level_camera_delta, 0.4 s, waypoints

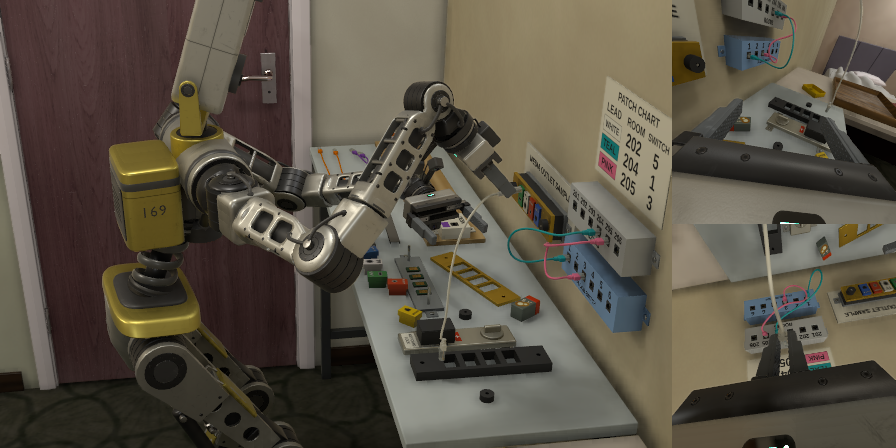R 277 580 1385, 65 75 14, -22 1 98, 12. L 241 782 1637, 44 15 -88, -89 0 -45, 110. Base. Camera 939, 0 42 91, 100 0 0

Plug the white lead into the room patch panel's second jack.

R507534556501496497488 L500500500 B500500500
